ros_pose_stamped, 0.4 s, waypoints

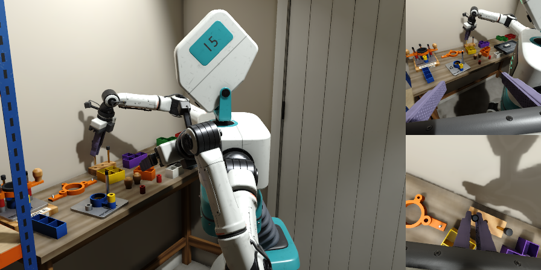R 573 -439 941, 33 -12 -93, -36 -93 0, 11. L 237 232 1148, 31 -83 -46, -89 -43 16, 128. Base. Camera 199 1270 1515, -5 -96 -28, -100 5 0
right_pose: {position: {x: 0.5732, y: -0.4389, z: 0.9408}, orientation: {x: 0.967, y: -0.179, z: 0.178, w: 0.031}}
right_gripper: {position: 0.0109}
left_pose: {position: {x: 0.2367, y: 0.2315, z: 1.1479}, orientation: {x: 0.746, y: -0.418, z: 0.398, w: 0.333}}
left_gripper: {position: 0.1280}
base: {forward: 0.0000, left: 0.0000, turn_left: 0.000}

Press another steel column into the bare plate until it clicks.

right_pose: {position: {x: 0.5664, y: -0.3784, z: 0.9908}, orientation: {x: 0.977, y: -0.118, z: 0.179, w: 0.019}}
right_gripper: {position: 0.0000}
left_pose: {position: {x: 0.2366, y: 0.2321, z: 1.1477}, orientation: {x: 0.746, y: -0.418, z: 0.398, w: 0.333}}
